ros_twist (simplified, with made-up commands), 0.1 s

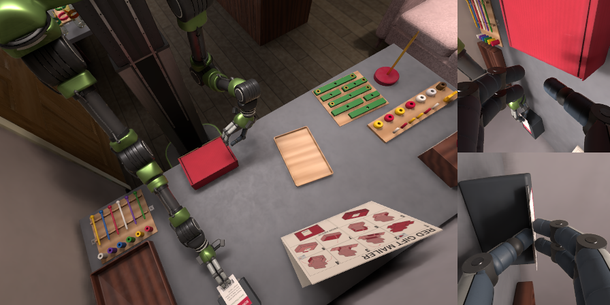R 828 -156 856, 99 12 0, 0 0 100, 0, tips 0 -7 147, 12 7 147, -12 7 147. L 387 137 958, 15 -77 -62, 21 64 -74, 20, tips 0 19 145, 12 -18 147, -12 -18 146. Base. Camera 811 -3 1813, -41 12 -91, 50 86 -11

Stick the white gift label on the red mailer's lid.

right_twist: {linear: {x: -0.047, y: -0.007, z: 0.110}, angular: {x: 0.00, y: 0.00, z: 0.00}}
right_gripper: {position: 0.000}
right_thumb: {thumb_x: 0.000, thumb_y: 0.000, thumb_z: 0.000}
right_index: {index_x: 0.000, index_y: 0.000, index_z: 0.000}
right_middle: {middle_x: 0.000, middle_y: 0.000, middle_z: 0.000}
left_twist: {linear: {x: -0.006, y: 0.000, z: 0.002}, angular: {x: 0.00, y: 0.00, z: 0.00}}
left_gripper: {position: 0.020}
left_thumb: {thumb_x: 0.000, thumb_y: 0.000, thumb_z: 0.000}
left_index: {index_x: 0.000, index_y: 0.000, index_z: 0.000}
left_middle: {middle_x: 0.000, middle_y: 0.000, middle_z: 0.000}
cmd_vel: {linear: {x: 0.000, y: 0.000}, angular: {z: 0.00}}
